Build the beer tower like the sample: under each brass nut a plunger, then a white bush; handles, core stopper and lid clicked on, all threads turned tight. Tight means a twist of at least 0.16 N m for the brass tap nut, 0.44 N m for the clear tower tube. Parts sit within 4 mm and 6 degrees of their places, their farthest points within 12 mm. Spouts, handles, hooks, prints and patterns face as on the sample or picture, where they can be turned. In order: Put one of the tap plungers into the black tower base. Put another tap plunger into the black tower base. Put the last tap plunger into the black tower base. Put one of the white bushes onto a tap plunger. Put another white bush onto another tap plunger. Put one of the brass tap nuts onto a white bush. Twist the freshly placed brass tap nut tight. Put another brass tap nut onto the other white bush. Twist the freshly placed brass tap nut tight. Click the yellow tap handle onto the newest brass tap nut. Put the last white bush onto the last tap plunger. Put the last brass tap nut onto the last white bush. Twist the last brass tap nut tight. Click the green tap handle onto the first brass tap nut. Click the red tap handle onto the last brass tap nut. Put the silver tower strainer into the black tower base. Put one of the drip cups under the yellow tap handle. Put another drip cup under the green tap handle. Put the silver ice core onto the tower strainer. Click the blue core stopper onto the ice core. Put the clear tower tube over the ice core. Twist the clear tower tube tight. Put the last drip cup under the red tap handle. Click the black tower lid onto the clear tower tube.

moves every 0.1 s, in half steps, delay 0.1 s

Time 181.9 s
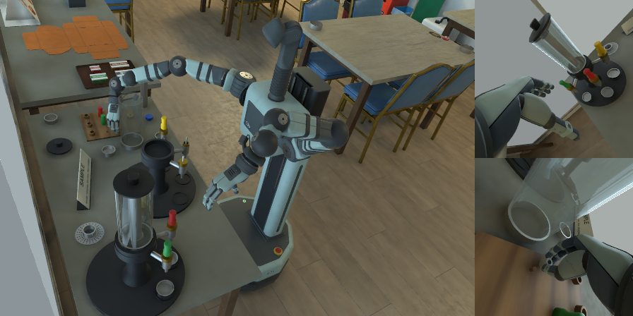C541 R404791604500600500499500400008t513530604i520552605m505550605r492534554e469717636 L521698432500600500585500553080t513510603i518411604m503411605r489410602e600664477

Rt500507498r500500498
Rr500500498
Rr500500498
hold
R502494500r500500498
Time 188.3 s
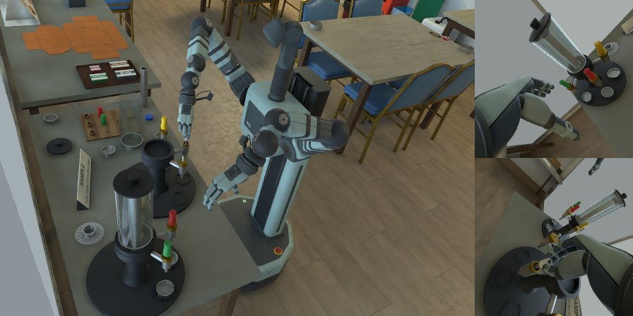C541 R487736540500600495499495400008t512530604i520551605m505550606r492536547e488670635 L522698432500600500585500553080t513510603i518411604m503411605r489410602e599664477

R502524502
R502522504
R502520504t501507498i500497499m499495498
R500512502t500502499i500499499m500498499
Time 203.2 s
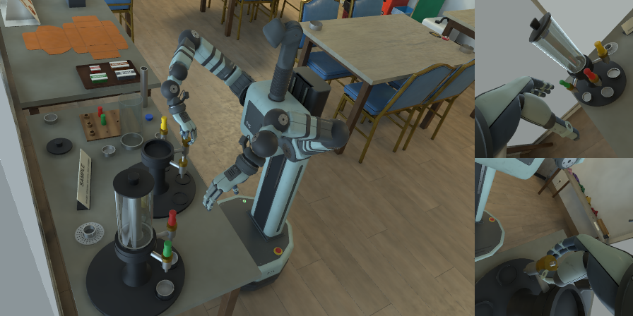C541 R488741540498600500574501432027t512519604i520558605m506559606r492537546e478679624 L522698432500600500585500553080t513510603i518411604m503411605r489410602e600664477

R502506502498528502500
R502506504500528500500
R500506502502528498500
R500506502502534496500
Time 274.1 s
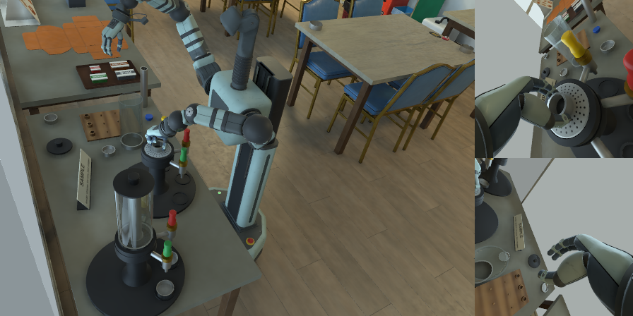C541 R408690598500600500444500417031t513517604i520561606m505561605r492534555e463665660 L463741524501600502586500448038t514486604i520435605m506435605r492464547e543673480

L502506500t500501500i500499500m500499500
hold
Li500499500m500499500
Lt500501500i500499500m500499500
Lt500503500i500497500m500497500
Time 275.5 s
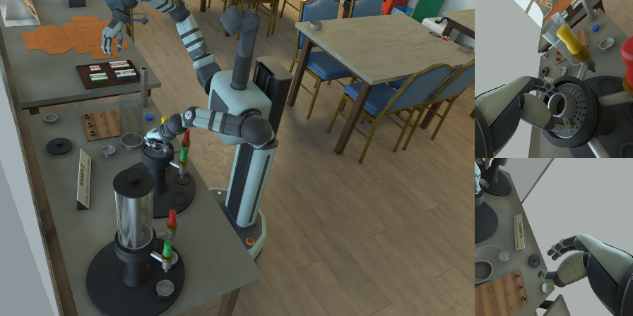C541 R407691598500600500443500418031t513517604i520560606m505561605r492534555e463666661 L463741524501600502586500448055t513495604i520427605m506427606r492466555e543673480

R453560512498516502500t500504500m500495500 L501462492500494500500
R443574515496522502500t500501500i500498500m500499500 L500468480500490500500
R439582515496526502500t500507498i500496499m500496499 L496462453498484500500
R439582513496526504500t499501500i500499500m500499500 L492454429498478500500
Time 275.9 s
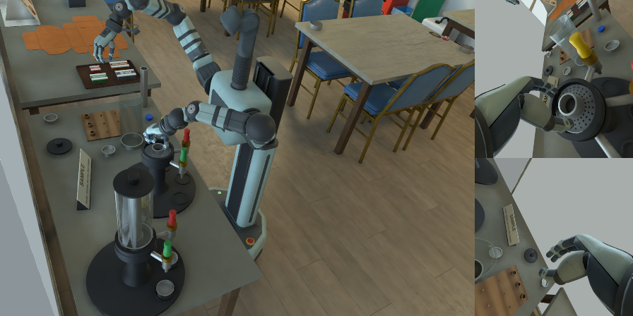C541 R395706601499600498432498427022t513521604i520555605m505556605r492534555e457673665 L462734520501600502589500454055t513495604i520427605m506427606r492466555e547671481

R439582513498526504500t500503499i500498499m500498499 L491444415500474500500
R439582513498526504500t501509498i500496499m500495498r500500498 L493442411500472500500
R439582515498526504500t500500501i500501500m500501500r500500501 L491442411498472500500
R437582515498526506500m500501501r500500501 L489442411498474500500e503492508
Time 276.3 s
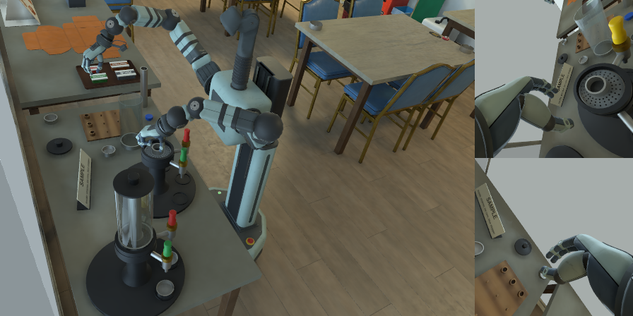C541 R382723604496600497419496441011t513528603i520552605m505552604r492534554e452681666 L460722501500600502596500473055t513495604i520427605m506427606r492466555e552669482

R437580515498526506500 L489444413498474500500e495492510
R435580513496526504500t500498500 L489444411498472500500
R435580513498526504500 L487444411498470500500
R435578513498524504500 L487444413498470500500
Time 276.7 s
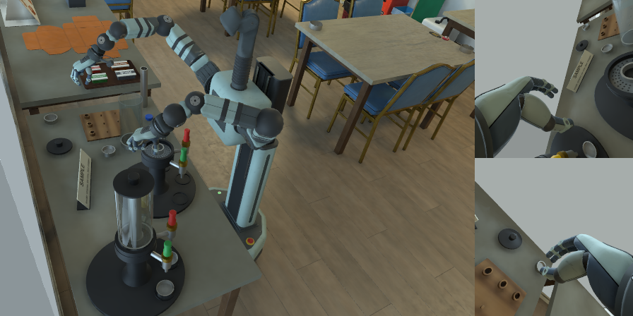C541 R368740607493600497410492457019t513524605i520555605m505555605r492534556e446687663 L457711483500600501600500492055t513495604i520427605m506427606r492466555e551666485

R435580513498524506500 L487446411498472500500
R435580513498526506500 L487450413498474500500
R435580511498526506500e460544452 L488460429498480500500
R433580508500526504500e461550443 L492470447498488502500
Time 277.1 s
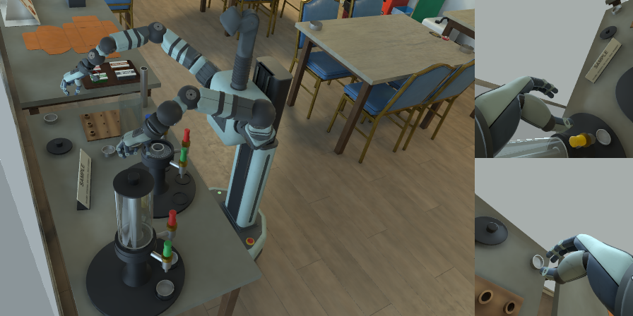C541 R353757610489599497404489474019t513523604i520555605m505555605r492534556e438695655 L454700465501600500599499510055t513495604i520427605m506427606r492466555e543663490

R435580511500526504500 L498484472
R437580509499526506500 L501494490500498500500
R443582509498526506500 L504498500
R449582508498526506500
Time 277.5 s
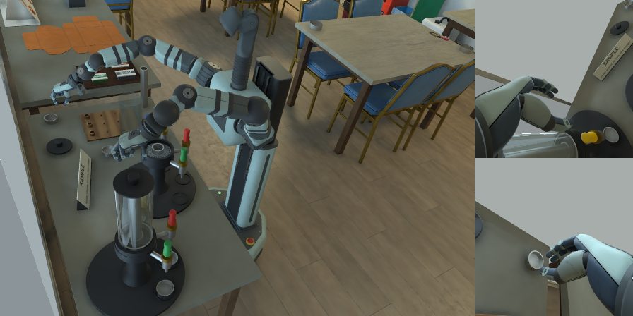C541 R339775612486599499401486493019t513523604i520555605m505555605r492534556e431707642 L454698461500600500599500513055t513495604i520427605m506427606r492466555e540663491

R467568505500518504500
R486550501
R498524500500502502500
hold
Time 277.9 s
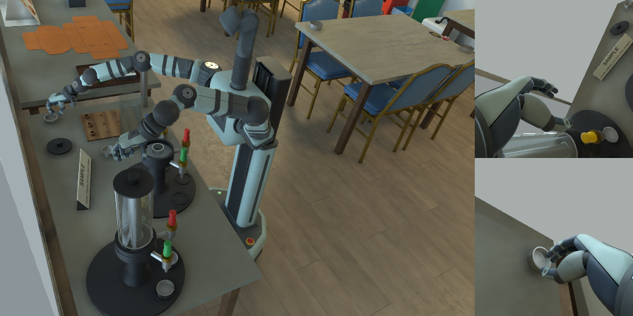C541 R334786613484599500401484501019t513523604i520555605m505555605r492534556e429717633 L454698462500600500599500513055t513495604i520427605m506427606r492466555e541663491

R504498500500502500500
L502500500
R504498500
hold
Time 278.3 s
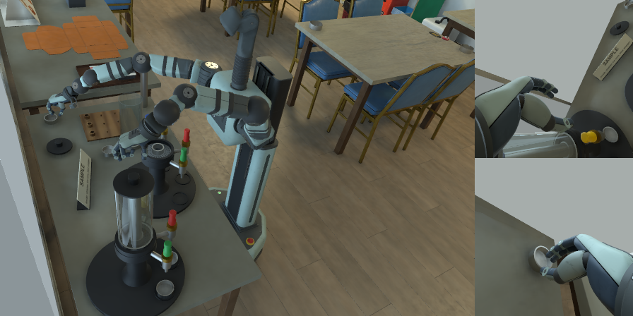C541 R334786613485599500401485502019t513523604i520555605m505555605r492534556e429717633 L454698461500600500599500513055t513495604i520427605m506427606r492466555e541663491

hold
R506496502
R506494502
hold
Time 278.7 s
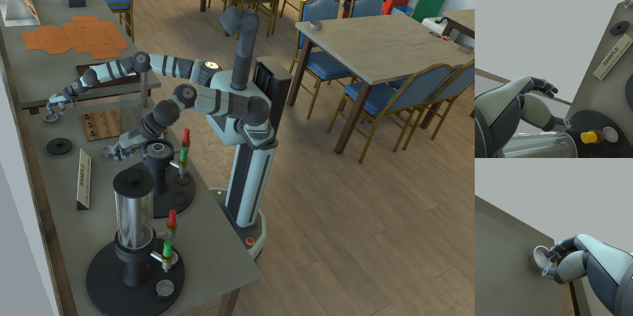C541 R335786613485599500401485502019t513523604i520555605m505555605r492534556e429716633 L454698462500600500599500513055t513495604i520427605m506427606r492466555e541663491

hold
hold
R502514496
R502530494
R502538494
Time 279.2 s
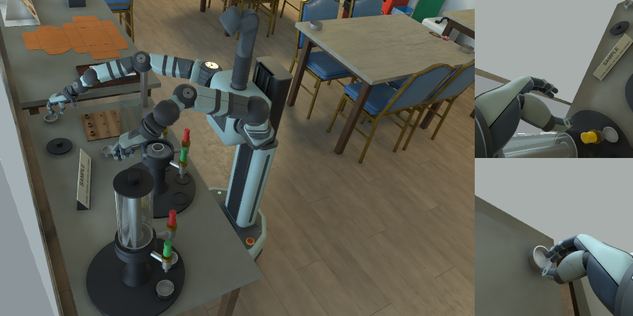C541 R334788613485599500401485502019t513523604i520555605m505555605r492534556e429719632 L454698462500600500599500513055t513495604i520427605m506427606r492466555e541663491

R502532498t500502500i500499500m500498500
R502520498t500505500i500496500m500495500
R504508500m500495500
Rt500505500i500495500m500495500
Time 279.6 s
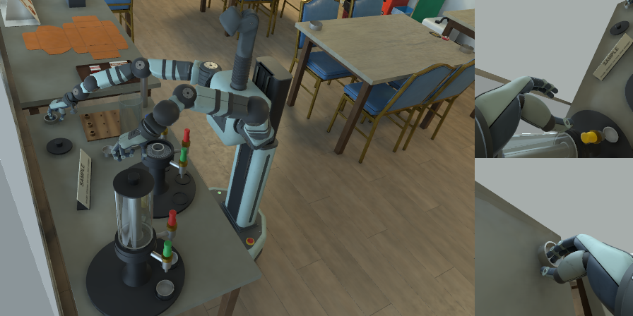C541 R334794612485599500401485502014t513526604i520553605m505552606r492534556e429723630 L454698462500600500599500513055t513495604i520427605m506427606r492466555e541663491

Rt500504500i500495500m500494500
Rt500504500i500495500m500495500
Rt500504500i500495500m500494500
Rt500504500i500495500m500495500
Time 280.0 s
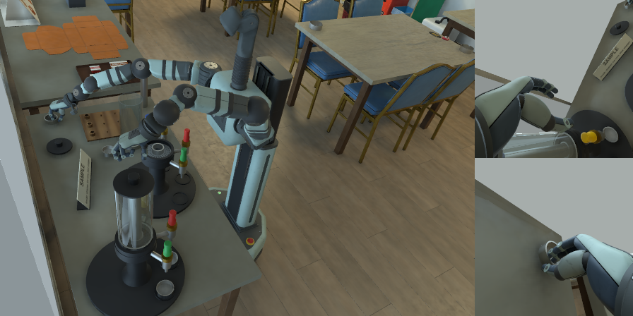C541 R334794612484599500401484502003t513531604i520547605m505546606r492534556e429723630 L454698462500600500599500513055t513495604i520427605m506427606r492466555e541663491

Rt500501500m500499499
Rt500508497i499496498m500496497r500500499
Rt501517493i498493496m499493495r500500497
Rt502522490i498492496m499491495
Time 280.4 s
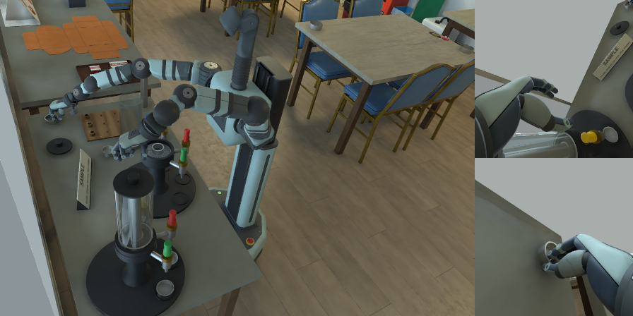C541 R334794612484599500401484502000t513532605i520545605m505544605r492534555e429723630 L454698462500600500599500513055t513495604i520427605m506427606r492466555e541663491

Rt503520491i498492496
Ri498490496m499490495r500500498
Rr500500498
R504494500m500490495r500500498
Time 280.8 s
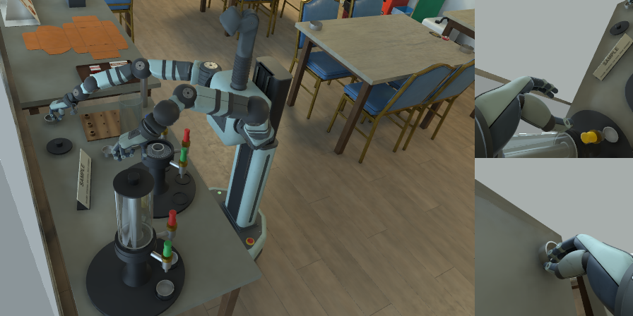C541 R334794612485599500401485502000t513533604i520545605m503544605r492534552e429723630 L454698462500600500599500513055t513495604i520427605m506427606r492466555e541663491

R504480500
R504464502500498500500t503520491r500500498
R510440501500492500500
R518424502500488502500
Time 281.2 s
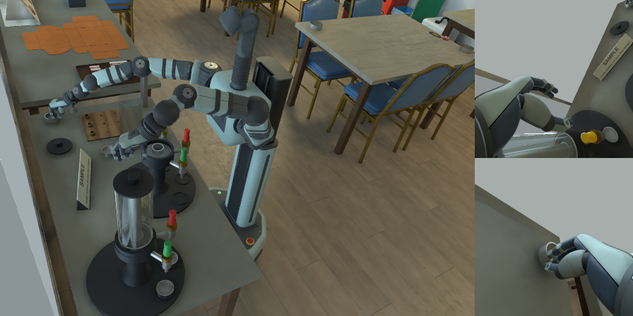C541 R334789612485599500401485501000t513533604i520545605m503543605r492534550e429717633 L454698462500600500599500513055t513495604i520427605m506427606r492466555e541663491

R524410502500486502500t502520491m501492495r500501498
R528412500500486500500e514444547
R526428500500488500500
R522448500500492500500
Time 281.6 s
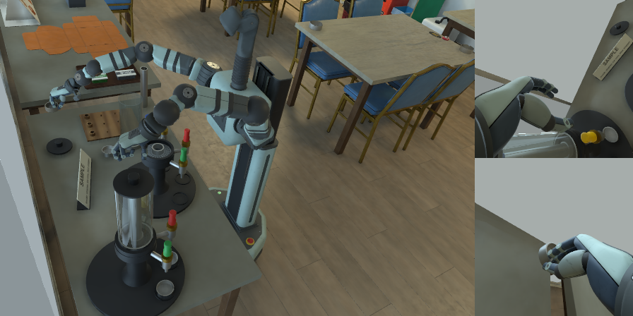C541 R339772612484599498402484491000t513533604i520545605m503543605r492535548e432705644 L454698462500600500599500513055t513495604i520427605m506427606r492466555e541663491

R514472499r500501499
hold
R502498500
hold
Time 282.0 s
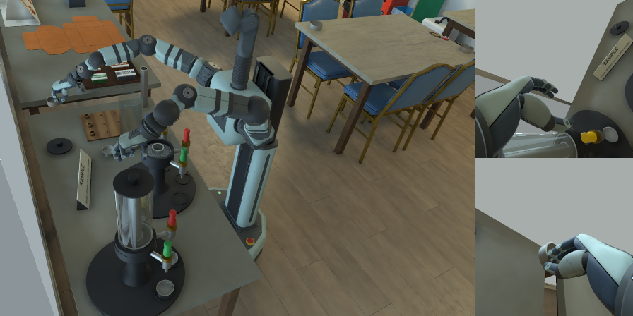C541 R341768612484599498402484489000t513533604i520545605m503543605r492535547e433702646 L454698462500600500599500513055t513495604i520427605m506427606r492466555e541663491

hold
hold
Rt501520491i497489495r500501500
R502498498
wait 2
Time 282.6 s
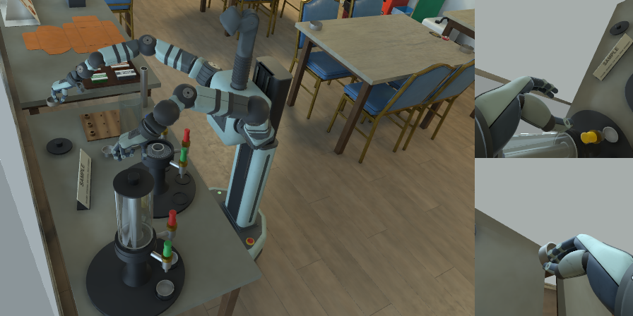C541 R341768612484599498402484489000t513533604i520545605m503543605r492536547e433702645 L454698462500600500599500513055t513495604i520427605m506427606r492466555e541663491

hold
R502496500
R502490500 L504492500
R504478500e499484494 L504480500e494486499
R504464500e498468496 L502466500e494470498
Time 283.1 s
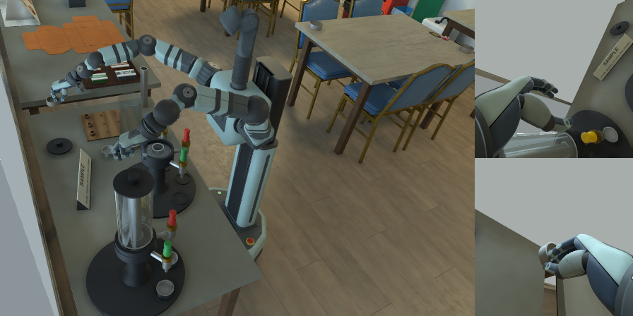C541 R341766612484599498402484489000t513533604i520545605m503543605r492536547e433701645 L454697462500600500599500513055t513495604i520427605m506427606r492466555e540662491

R504452500e499458494 L502454500e494458498
R504446502e499456494 L504448500e492454503
R502442500e499454494 L504444500e492454505
R502450500e499456494 L504450500e494456501
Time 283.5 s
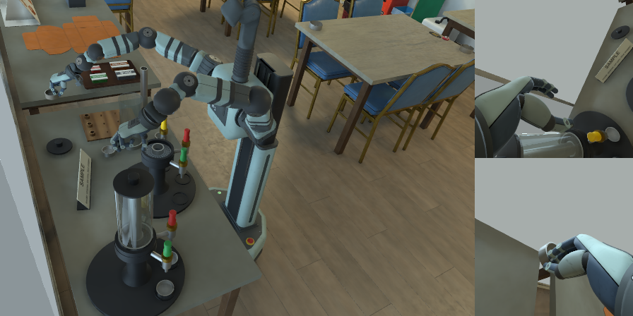C541 R341755612484599498402484489000t513533604i520545605m503543605r492536547e433691646 L454686461500600500599500513055t513495604i520427605m506427606r492466555e540652491

R504454500e499458492 L502454502e494458501
R504458500e499460494 L502458500e494460499
R502454500e499460494 L504456500e494460499
R502454500e499460494 L504456500e496458500
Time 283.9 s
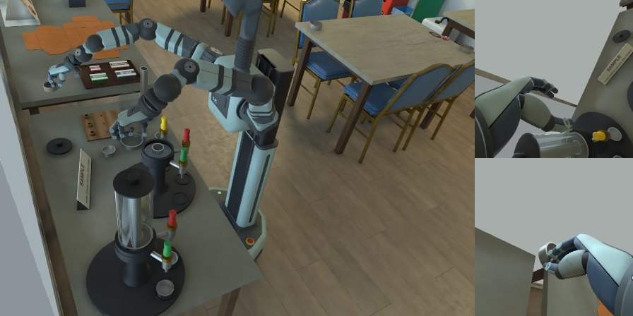C541 R341746612484599498402484489000t513533604i520545605m503543605r492536547e433682645 L454677462500600500599500513055t513495604i520427605m506427606r492466555e540643491

R504454500e499460494 L504458500e496458500
R504456500e499460494 L504458500e494460499
R504456500e499460494 L502456500e494460499
R502456500e499460494 L502456500e494460499
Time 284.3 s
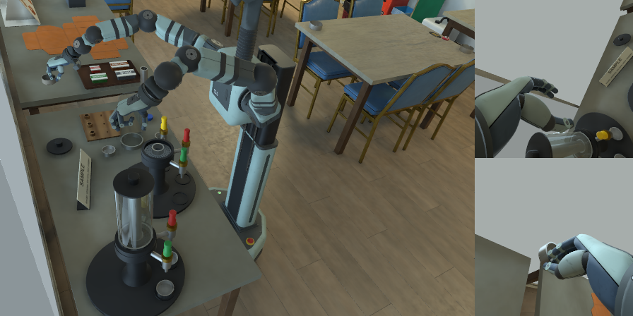C541 R341737612484599498402484489000t513533604i520545605m503543605r492536547e433673645 L454667462500600500599500513055t513495604i520427605m506427606r492466555e540634491

R504458500e497462494 L504460500e496460498
R504468500e497468494 L504470500e499464492
R504480500i497488494e497480494 L504482500e499478494
hold
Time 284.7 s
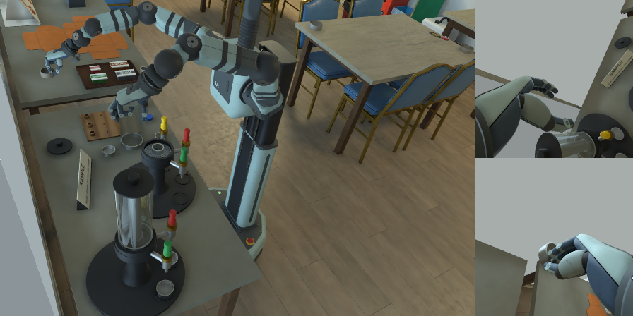C541 R341731612484599498402484489000t513533604i520544605m503543605r492536547e433665645 L454661462500600500599500513055t513495604i520427605m506427606r492466555e541626490

hold
hold
hold
hold
R524512502
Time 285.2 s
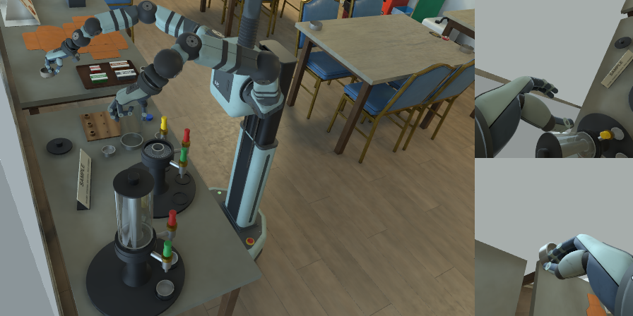C541 R341731612484599498402484489000t512533604i519544605m503543605r492536547e433665645 L454661462500600500599500513055t513495604i520427605m506427606r492466555e541626491

R546532504
R568550508500494500500
R581560511500488502500
R589566513500484502500
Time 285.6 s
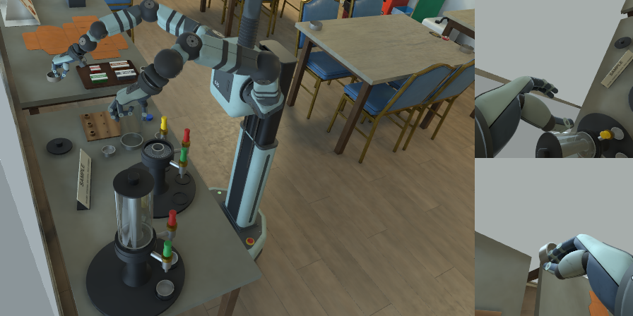C541 R351739612484599498402484486000t512533604i519544605m503543605r492536547e436667656 L454661461500600500599500513055t513495604i520427605m506427606r492466555e541626491

R591568512500480500500
R593566514500476500500
R593562516500474500500
R595558520500470500500e541540568
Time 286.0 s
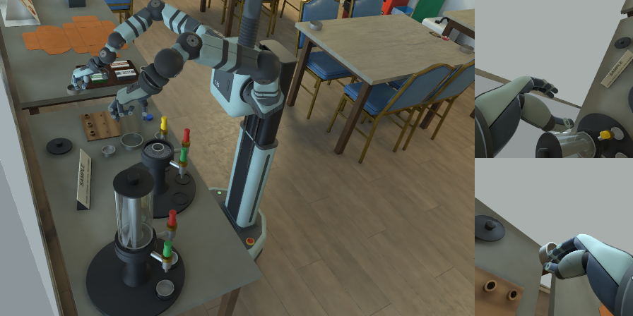C541 R369753615484599495406483471000t512533604i519544605m503543605r492536547e442672670 L454661462500600500599500513055t513495604i520427605m506427606r492466555e540626491

R599556520500466502500t500520491i498489495m501492496
R598550522500464502500
R598544522500462502500
R601540520500460500500
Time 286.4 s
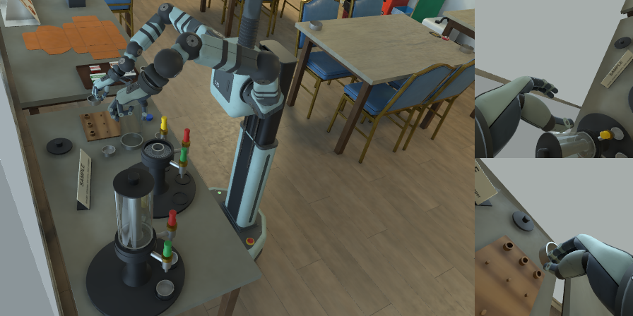C541 R390765619485599491415483450000t512533604i517544605m505543605r492536547e454681685 L454661462500600500599500513055t513495604i520427605m506427606r492466555e540626491

R599536518500462500500
R597530514500462502500m500493496
R601528512500460502500e565534538
R602524507500460500500e558522529
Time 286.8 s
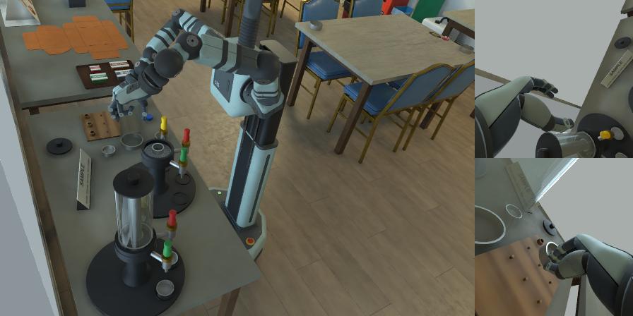C541 R410772622487598487433482428000t512534604i517544605m505544605r492536547e468690695 L454661462500600500599500513055t513495604i520427605m506427606r492466555e540626491

R602522501500462500500
R603520489500462500500
R604520479500462500500
R601518464500462500500
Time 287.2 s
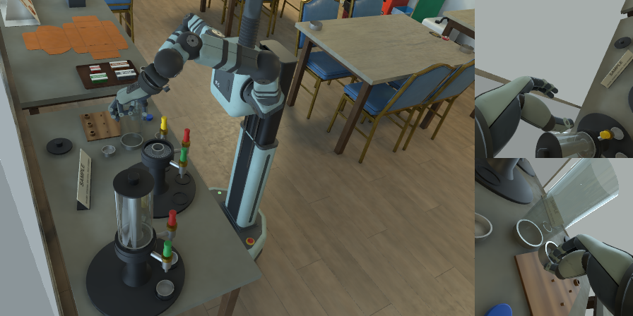C541 R432777620491598484455482412000t511534604i517544605m506544605r492536547e477692698 L454661462500600500599500513055t513495604i520427605m506427606r492466555e540626491

R599516450498464500500
R581514443498468500500
R563512443500476500500t502518492i500490496m499491496
R553510438500478500500e375476407
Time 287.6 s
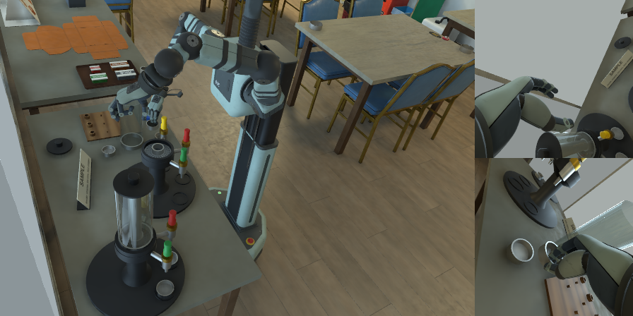C541 R450781610495598482478481404000t511534604i517544605m506544605r492536547e460687690 L454661462500600500599500513055t513495604i520427605m506427606r492466555e540626491

R555512420500478500500e389508392
R552512402498480500500e405530386
R545512393498482500500e422538381
R533510390498486500500
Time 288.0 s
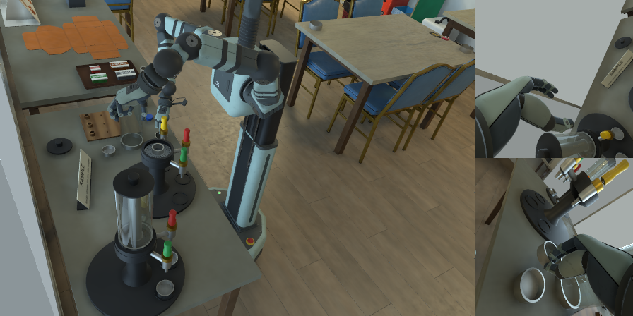C541 R460784593498598481492481402000t511534604i518544605m507545606r492536547e440692667 L453661462500600500599500513055t513495604i520427605m506427606r492466555e540626491

R523510390498490500500
R515508395
R509506414500498500500t503518492m498490494
R503506436
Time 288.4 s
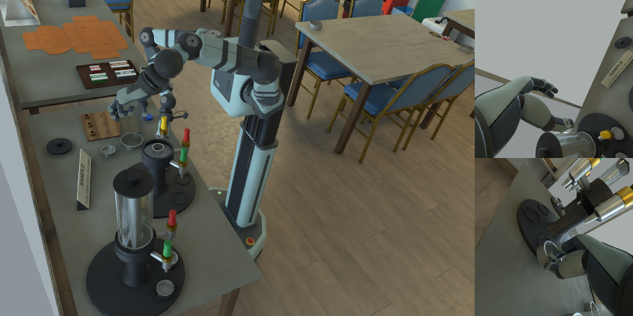C541 R464786571499598481498481402000t511534604i518544605m507545606r492536547e432697644 L454661461500600500599500513055t513495604i520427605m506427606r492466555e540626491

R502506456
R501504468
R501502484
hold
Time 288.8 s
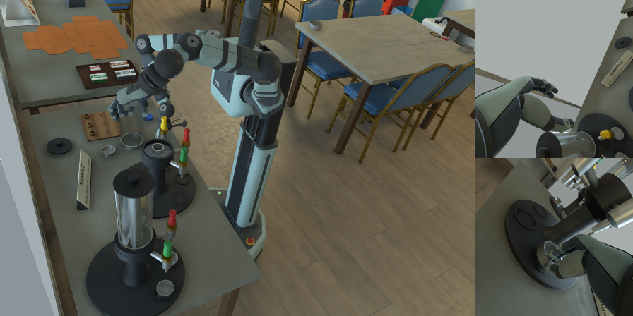C541 R464787561499598481498481402000t512534604i518544605m507544606r492536547e431698636 L454661461500600500599500513055t513495604i520427605m506427606r492466555e540626491

hold
Rt504519492m497490494
hold
R500500502
